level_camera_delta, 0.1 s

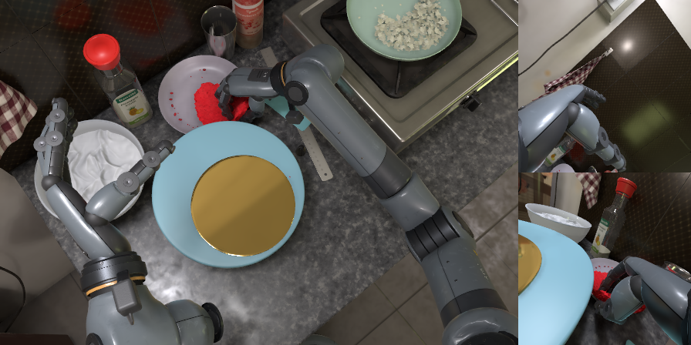R -43 945 432, -27 94 -20, -91 -18 38, 11, tips 18 29 122, 24 53 122, 6 60 122, -14 68 121. L -155 510 211, 34 1 94, 94 5 -34, 96, tips 17 13 122, 29 -106 124, 6 -107 125, -18 -107 121. Camera 977, 1 95 31, 100 -1 0

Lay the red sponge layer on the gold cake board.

R503499499503500510489t501510498i499492499m500495500r500498500 L500500500
